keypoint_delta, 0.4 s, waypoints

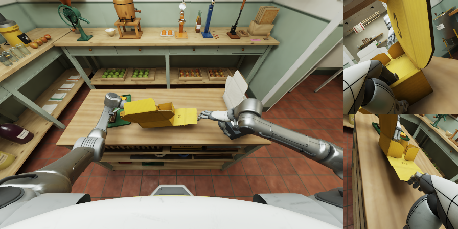R 231 568 335, 1 99 -13, -72 10 69, 104, tips 6 -39 115, 25 142 111, 6 143 112, -12 143 109. L -197 649 468, 42 90 -11, -90 43 8, 4, tips 18 -45 132, 26 -64 135, 6 -65 134, -12 -65 132. Base. Head 0 52. Camera 1475, 0 79 61, 100 0 0

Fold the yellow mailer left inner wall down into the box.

R503554471482498485518502516t500500500i500500500m500499500r500500500 L500503500503499499495503500t495477489i496519492m500507496r501506498 B500500500 E500499
